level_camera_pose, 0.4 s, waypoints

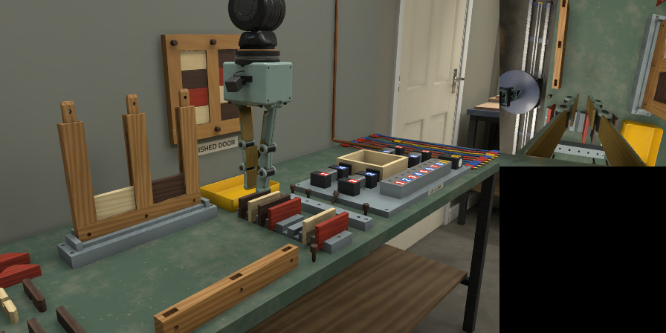R 8 269 834, -3 100 -2, -70 -1 71, 23. Base. Camera 412, -1 28 96, 100 3 0
R502567459497600498430499571023 B500500500

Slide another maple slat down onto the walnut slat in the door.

R536578467500600500432500573023
